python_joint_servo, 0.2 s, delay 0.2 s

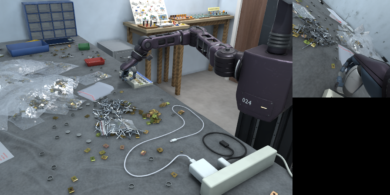R joints 79 125 -85 103 97 -48 -3, 244 -579 46, 0 0 -100, 94 -34 0, 6, tips 15 25 91, 15 51 92, 6 37 58, -8 34 52, -18 34 47. Torso joints 442. Base. Camera 899 302 512, -59 -67 -45, -75 66 1
arm.servo_j([1.385, 2.184, -1.481, 1.797, 1.687, -0.837, -0.052])
arm.gripper.move(0.006)
arm.move_thumb(0.015, 0.025, 0.091)
arm.move_index(0.015, 0.051, 0.092)
arm.move_middle(0.006, 0.037, 0.058)
arm.move_ring(-0.008, 0.034, 0.052)
arm.move_little(-0.018, 0.034, 0.047)
torso.move(0.442)
base.move(0.000, 0.000, 0.000)

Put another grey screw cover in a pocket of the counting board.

arm.servo_j([1.517, 2.296, -1.537, 1.555, 1.872, -0.969, -0.454])
arm.gripper.move(0.004)
arm.move_thumb(0.015, 0.026, 0.090)
arm.move_index(0.015, 0.049, 0.091)
arm.move_middle(0.006, 0.037, 0.057)
torso.move(0.443)
